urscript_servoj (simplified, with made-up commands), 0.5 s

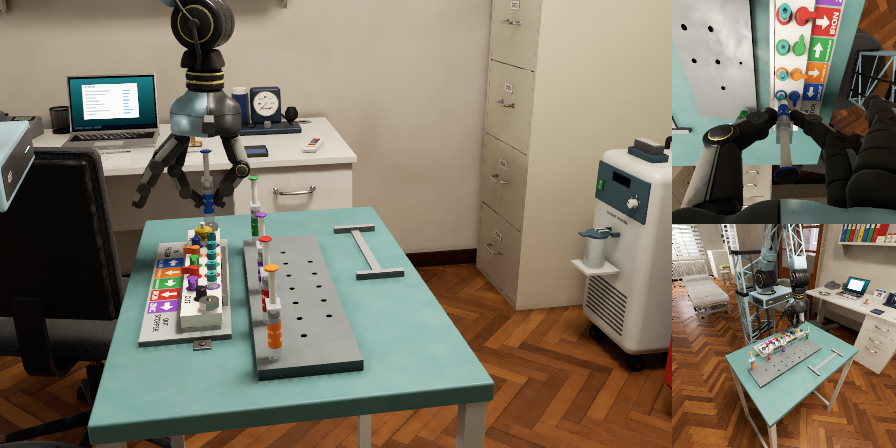R joints 1 17 -16 133 7 34 164, 484 -119 128, -5 1 -100, -99 11 5, 12, tips 0 -20 175, 30 108 169, 0 16 177, -30 108 169. Torso joints 524. Camera 395 -1228 466, 25 91 -34, 96 -27 -1
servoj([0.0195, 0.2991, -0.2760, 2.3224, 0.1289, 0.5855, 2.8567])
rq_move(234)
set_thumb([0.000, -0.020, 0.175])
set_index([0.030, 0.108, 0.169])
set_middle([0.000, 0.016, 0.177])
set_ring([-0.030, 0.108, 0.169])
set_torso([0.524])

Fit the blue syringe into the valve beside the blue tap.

servoj([0.0243, 0.3147, -0.2708, 2.3401, 0.1513, 0.5350, 2.8528])
rq_move(255)
set_thumb([0.000, -0.011, 0.173])
set_index([0.030, 0.096, 0.176])
set_middle([0.000, 0.004, 0.173])
set_ring([-0.030, 0.097, 0.175])
